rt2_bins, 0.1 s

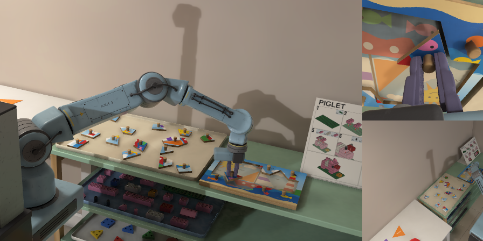R 533 -497 53, 1 0 -100, -39 92 0, 13. Base. Camera -910 -811 859, 86 31 -39, 37 -93 7

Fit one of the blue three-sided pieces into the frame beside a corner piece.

0 128 128 126 128 128 128 222 128 128 128
